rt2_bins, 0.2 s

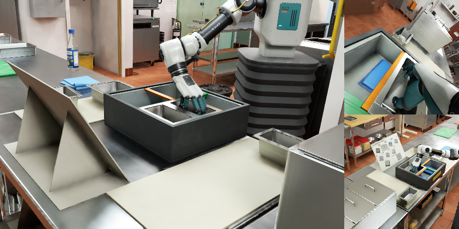R 458 -416 986, -6 -5 -100, 72 69 -8, 75, tips 15 12 124, 22 113 121, 4 91 125, -13 108 121, -19 34 62. Base. Camera 1555 -498 1395, -94 2 -35, 0 100 4

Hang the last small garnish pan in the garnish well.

0 128 128 138 128 128 128 59 128 128 128 128 128 128 128 128 128 128 128 128 128 128 128 128 128 128
